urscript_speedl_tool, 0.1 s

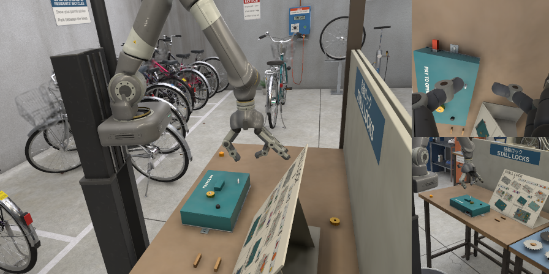R 104 471 933, 1 100 -5, 98 -2 -18, 49, tips 0 -42 168, 30 122 160, 0 30 160, -30 125 157. Base. Camera 599, -4 38 93, 99 10 0

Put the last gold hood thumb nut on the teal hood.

speedl(in_tool([-0.011, 0.007, 0.081, -0.13, 0.03, -1.91]), a=5)
rq_move(192)
set_thumb([0.000, 0.034, -0.011])
set_index([0.000, 0.000, 0.000])
set_middle([0.000, 0.000, 0.000])
set_ring([0.000, 0.000, 0.000])
set_base([0.000, 0.000, 0.00])
